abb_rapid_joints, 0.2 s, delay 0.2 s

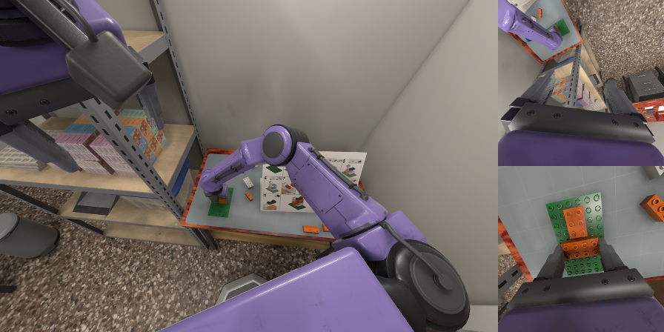R joints 99 -6 34 74 -54 -47 -74, 525 -24 38, 13 -6 -99, -45 -89 -1, 62. L joints 160 27 78 98 87 135 -135, 328 79 621, 26 14 -96, -45 89 1, 94. Torso joints 827. Base. Camera 122 -26 757, 59 -21 -78, -34 -94 0
T_ROB_R: MoveAbsJ [99.4,-6.5,33.6,73.9,-53.5,-47.3,-73.6], vmax, fine, tool0;
T_ROB_R: g_MoveTo 62.5;
T_ROB_L: MoveAbsJ [160.5,26.6,78.5,97.7,87.3,134.7,-135.2], vmax, fine, tool0;
T_ROB_L: g_MoveTo 94.0;
Set_torso [827.2];
Set_base [0.0,0.0,0.0];

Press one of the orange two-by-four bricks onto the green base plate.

T_ROB_R: MoveAbsJ [98.6,-6.4,33.4,72.8,-53.5,-47.3,-74.3], vmax, fine, tool0;
T_ROB_R: g_MoveTo 52.5;
Set_base [0.2,0.0,0.0];
